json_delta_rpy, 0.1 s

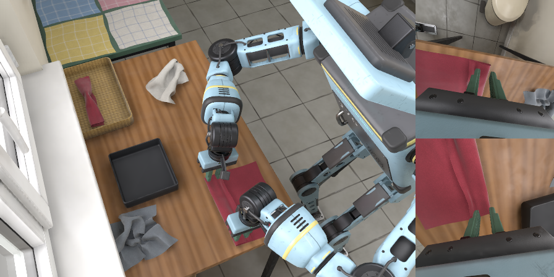R 519 -105 51, 14 1 -99, 99 -1 14, 22. L 520 104 50, 14 0 -99, 99 0 14, 22. Base. Camera 771 449 1148, -22 -52 -83, -92 39 0

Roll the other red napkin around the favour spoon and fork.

{"right": {"position": {"x": 0.8, "y": -0.5, "z": 0.5}, "rotation": {"roll": -0.2, "pitch": 0.3, "yaw": 0.1}}}
